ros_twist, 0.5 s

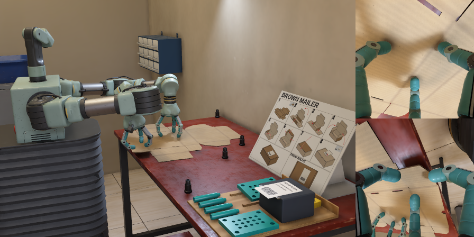R 399 -65 45, 21 5 -98, -64 76 -10, 47, tips 0 -31 133, 27 16 133, -27 16 133. L 587 156 17, -1 -1 -100, 50 87 -1, 81, tips 0 48 146, 42 -24 146, -42 -24 146. Base. Camera 122 -1682 604, 25 93 -26, 96 -27 -3

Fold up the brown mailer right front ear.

right_twist: {linear: {x: -0.011, y: 0.016, z: -0.011}, angular: {x: -0.15, y: -0.20, z: 0.35}}
right_gripper: {position: 0.050}
right_thumb: {thumb_x: 0.000, thumb_y: -0.003, thumb_z: 0.002}
right_index: {index_x: 0.004, index_y: 0.002, index_z: 0.002}
right_middle: {middle_x: -0.004, middle_y: 0.002, middle_z: 0.002}
left_twist: {linear: {x: 0.000, y: 0.000, z: 0.000}, angular: {x: 0.00, y: 0.00, z: 0.00}}
left_gripper: {position: 0.086}
left_thumb: {thumb_x: 0.000, thumb_y: 0.000, thumb_z: 0.000}
left_index: {index_x: 0.000, index_y: 0.000, index_z: 0.000}
left_middle: {middle_x: -0.001, middle_y: -0.001, middle_z: 0.002}
cmd_vel: {linear: {x: 0.000, y: 0.000}, angular: {z: 0.000}}
